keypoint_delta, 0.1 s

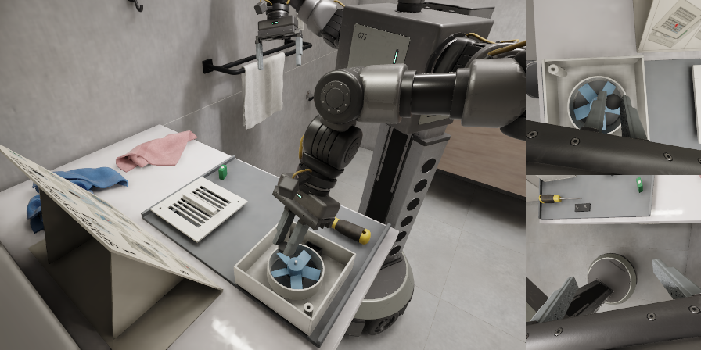R 48 253 918, 4 90 -43, -92 20 35, 110. L 41 427 372, -34 91 -24, -59 -1 81, 21. Base. Camera 527, 0 59 81, 100 0 0

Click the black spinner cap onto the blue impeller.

R499500501 L522517495515500485490500518 B500500500
